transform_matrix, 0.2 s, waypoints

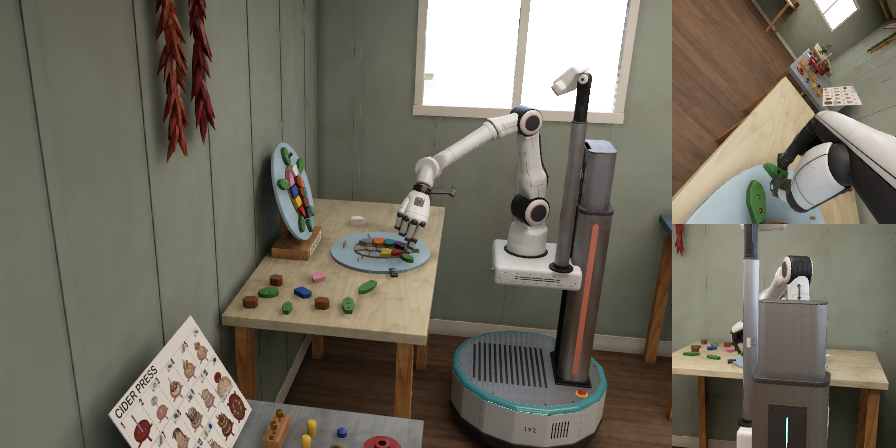R 494 347 85, 25 2 -97, -1 100 1, 5, tips 22 48 176, 22 84 178, 10 64 89, -14 61 79, -31 59 72. Base. Camera 314 2678 1032, 18 -92 -35, -98 -19 1
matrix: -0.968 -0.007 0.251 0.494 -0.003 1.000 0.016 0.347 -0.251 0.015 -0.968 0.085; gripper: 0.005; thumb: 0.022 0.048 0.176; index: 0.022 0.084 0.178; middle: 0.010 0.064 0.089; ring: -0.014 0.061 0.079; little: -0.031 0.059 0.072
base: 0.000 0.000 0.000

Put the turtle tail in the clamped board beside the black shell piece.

matrix: -0.971 -0.007 0.239 0.485 -0.007 1.000 -0.001 0.290 -0.239 -0.003 -0.971 0.083; gripper: 0.000; thumb: 0.023 0.063 0.172; index: 0.025 0.069 0.173; middle: 0.009 0.064 0.089; little: -0.030 0.059 0.073
